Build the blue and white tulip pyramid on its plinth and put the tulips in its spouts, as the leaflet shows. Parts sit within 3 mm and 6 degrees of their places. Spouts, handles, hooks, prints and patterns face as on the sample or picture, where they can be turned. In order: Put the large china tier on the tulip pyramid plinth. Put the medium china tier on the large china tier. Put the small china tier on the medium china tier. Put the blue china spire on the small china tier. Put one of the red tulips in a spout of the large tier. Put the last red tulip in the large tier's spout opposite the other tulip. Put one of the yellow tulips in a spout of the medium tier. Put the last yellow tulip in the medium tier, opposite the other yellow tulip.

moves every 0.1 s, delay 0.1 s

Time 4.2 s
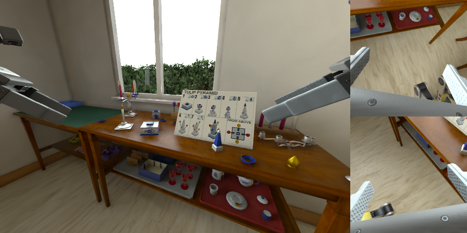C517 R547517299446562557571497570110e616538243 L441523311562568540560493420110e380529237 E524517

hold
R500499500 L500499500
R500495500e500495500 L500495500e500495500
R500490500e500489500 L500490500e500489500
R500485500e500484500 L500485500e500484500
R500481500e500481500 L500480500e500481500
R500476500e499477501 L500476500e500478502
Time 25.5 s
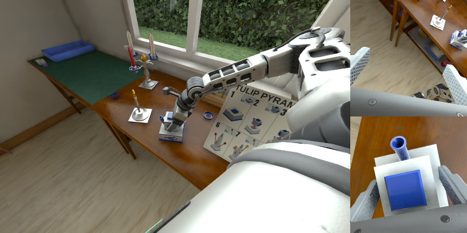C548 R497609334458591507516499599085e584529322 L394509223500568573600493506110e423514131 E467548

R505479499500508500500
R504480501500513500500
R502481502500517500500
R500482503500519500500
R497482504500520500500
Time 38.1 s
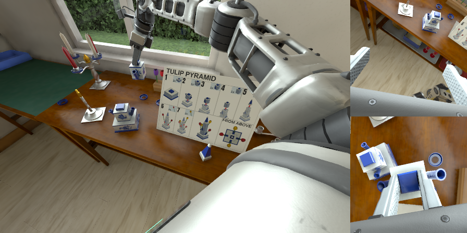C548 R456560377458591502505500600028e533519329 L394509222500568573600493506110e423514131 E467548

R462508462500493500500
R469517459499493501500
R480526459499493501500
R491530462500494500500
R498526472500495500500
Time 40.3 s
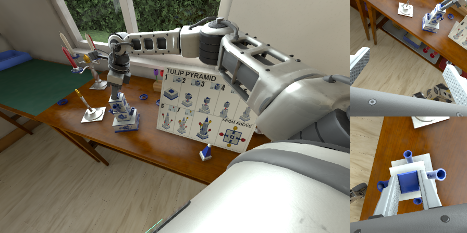C548 R437584348458590495488500599028e528527329 L394509222500568573600493506110e423514131 E467548

hold
hold
hold
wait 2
R501493500
R503484501
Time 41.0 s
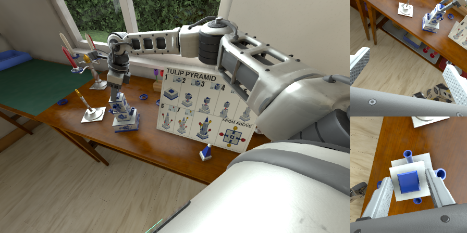C548 R437583348458591495488500599049e528527329 L394509222500568573600493506110e423514131 E467548

R506474502500502500500
R510471504499505500500
R516479513499508499500
R522491523499510499500
R528499533499512499500
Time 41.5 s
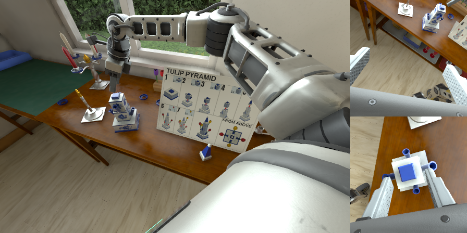C548 R441572351459591497494501600049e532521329 L394509223500568573600493506110e423514131 E467548

R534502539499513499492
R537503542499514498500
R537503542499515498500
R537503541499515498500
R539502540500515498500
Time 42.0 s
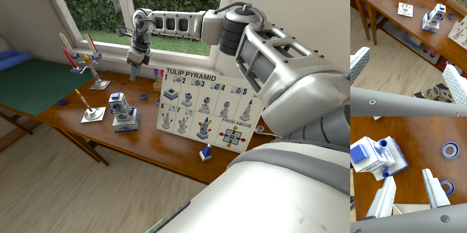C548 R459573371461592505519503598041e542522331 L394509222500568573600493506110e423514131 E467548

R541502538500515499500
R542502535499515499500e514497500
R545503532499515498500e516498499
R547502530499515498500
R549503526499515498500
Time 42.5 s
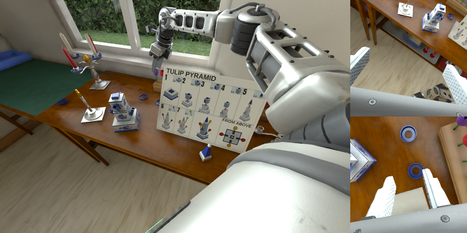C548 R481574390466593514545503589041e550522331 L394509222500568573600492506110e423514131 E467548

R550502523499515498500
R552502519500515498500
R553503517500515499500
R553506514499515499500
R552510510499516498500
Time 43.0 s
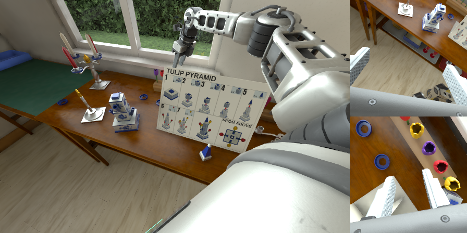C548 R508575402474594521568503573041e562523330 L394509222500568573600493506110e423514131 E467548

R550518505499517498500
R547526501499518498500
R541534497498519498500
R533540492498518498500
R525544488499516498500e516508493
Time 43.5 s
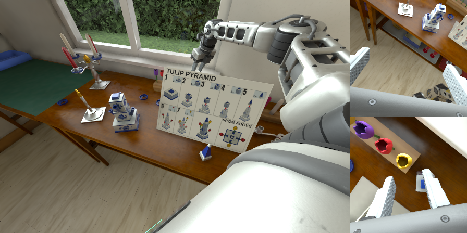C548 R534587404484595525588502548041e575527326 L394509222500568573600493506110e423514131 E467548

R518543486500515498500
R510533488500511499500
R505522491499507499500
R502511496
hold
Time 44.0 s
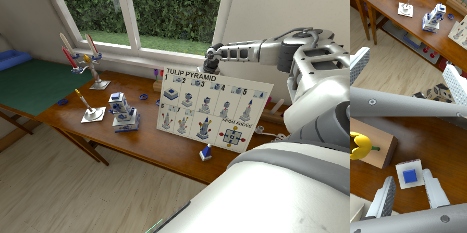C548 R543605398493596527597500526041e581530324 L394509222500568573600493506110e423514131 E467548

hold
hold
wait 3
R500499500
hold
hold
